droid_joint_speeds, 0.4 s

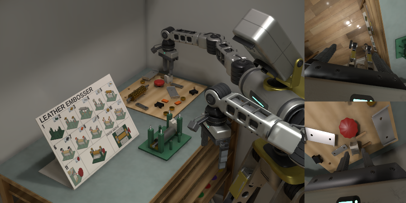R joints 85 99 -92 43 96 -86 -76, 163 -770 82, 0 0 -100, 33 -94 0, 37. L joints 123 45 -97 112 -63 97 -113, 369 165 263, 0 0 -100, 0 -100 0, 110. Torso joints 415. Base. Camera 862 1045 1045, -27 -81 -51, -95 32 -1

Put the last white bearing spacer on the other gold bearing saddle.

[-0.02, -0.02, -0.19, -0.04, 0.19, 0.13, -0.08, 0.67, 0.00, 0.00, 0.00, 0.00, 0.00, 0.00, 0.00, 0.00, 0.000, 0.000, 0.000, 0.000]
